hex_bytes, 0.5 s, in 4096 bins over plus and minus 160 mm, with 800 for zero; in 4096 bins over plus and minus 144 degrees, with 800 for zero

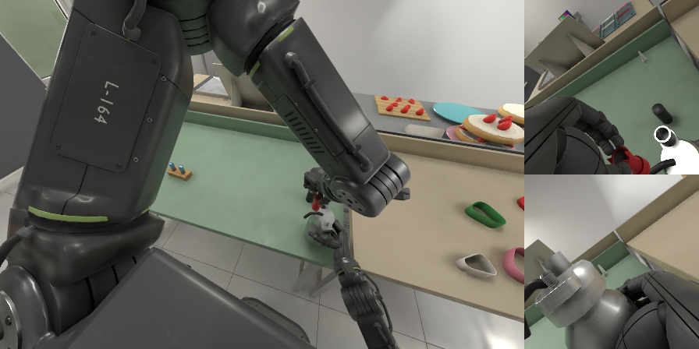R 179 518 245, -67 20 71, 73 -1 69, 66, tips 14 0 104, 19 78 105, 4 79 105, -10 79 102, -22 76 91. L 140 353 244, 0 100 1, 9 1 -100, 15, tips 13 -26 104, 20 -53 105, 5 -54 105, -9 -36 47, -18 -35 43. Base. Head 27 48. Camera 1399, 0 75 67, 100 0 0

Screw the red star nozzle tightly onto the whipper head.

7FE8037FC8008008005D28008008008008008008008008008008008008008008008F58E99117FE8027E8FFF7F78238158008008007FE7F380B800800800800800800800800800800800
